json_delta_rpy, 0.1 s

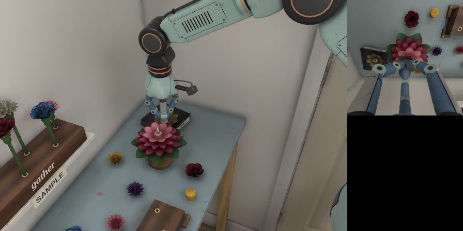R 520 265 187, 0 -1 -100, 10 100 -1, 7, tips 0 -10 146, 11 6 146, -11 6 145. Base. Camera -55 692 790, 60 -48 -65, -65 -76 -3

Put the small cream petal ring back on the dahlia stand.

{"arm": {"position": {"x": 3.0, "y": 4.2, "z": -4.5}, "grip": 0.00}}
